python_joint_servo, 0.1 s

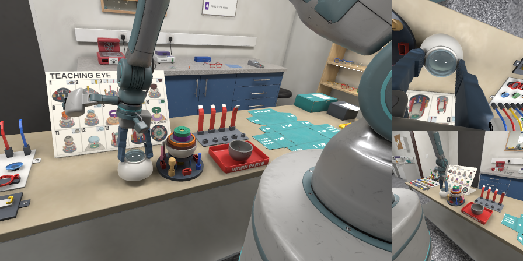R joints -26 52 103 24 22 5, 520 276 85, 0 17 -99, 2 99 17, 66. Torso joints 370. Base. Camera -77 342 481, 79 -40 -46, -41 -91 8
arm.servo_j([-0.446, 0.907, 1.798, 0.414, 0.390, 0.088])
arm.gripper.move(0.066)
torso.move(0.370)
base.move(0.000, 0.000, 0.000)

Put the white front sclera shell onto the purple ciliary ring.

arm.servo_j([-0.439, 0.814, 1.813, 0.346, 0.467, 0.155])
arm.gripper.move(0.058)
